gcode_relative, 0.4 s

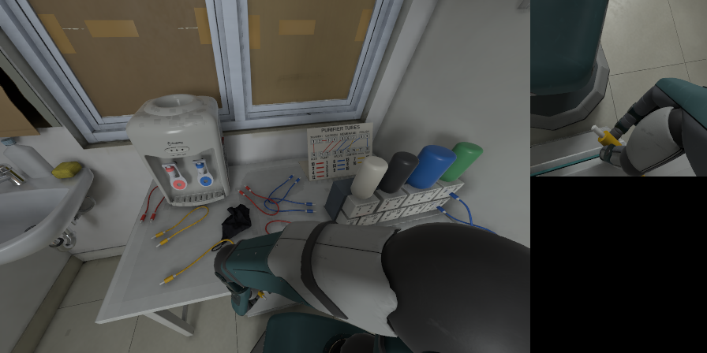R 183 243 765, 49 -38 -78, -71 34 -61, 2, tips 15 34 124, 16 57 125, 6 45 62. Base. Camera 22 190 1397, 73 15 -66, 20 -98 0

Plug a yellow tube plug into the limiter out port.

G91 G1 X-1.4 Y-0.8 Z-0.5 A0.0 B0.0 C0.3 S0.0
